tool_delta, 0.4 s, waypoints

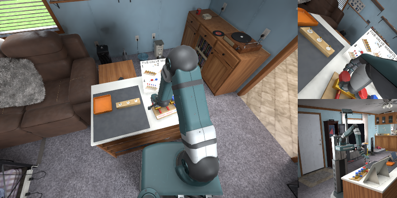R 43 807 495, 0 100 0, -25 0 97, 30, tips 15 25 124, 24 69 125, 6 71 125. Base. Head 0 56. Camera 1744, 0 83 56, 100 0 0

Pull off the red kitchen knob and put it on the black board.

R596470499501500476485t501514497i499493499m500493498 B500500500 E499500
